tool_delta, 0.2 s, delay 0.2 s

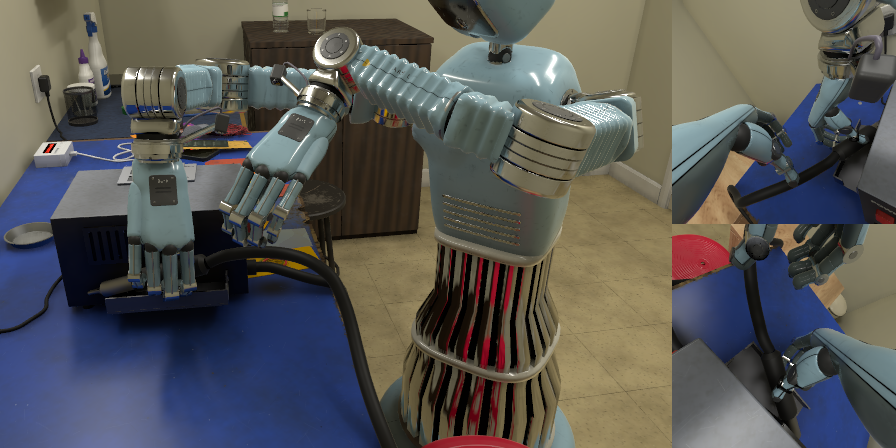R -229 444 771, -27 82 51, 23 57 -79, 26, tips 16 71 127, 26 114 127, 6 112 127, -11 106 122, -28 110 106. L -102 357 745, -16 97 16, 44 -8 90, 45, tips 16 -58 127, 25 -120 127, 6 -120 127, -11 -121 122, -28 -124 106. Camera 535, 0 44 90, 100 -1 0

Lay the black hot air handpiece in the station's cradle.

R500499500500500499485t502518495i498482497m500493498r500500500l500500500 L501501507502502495501t500501500i500500500m500501500r500500500l500500500
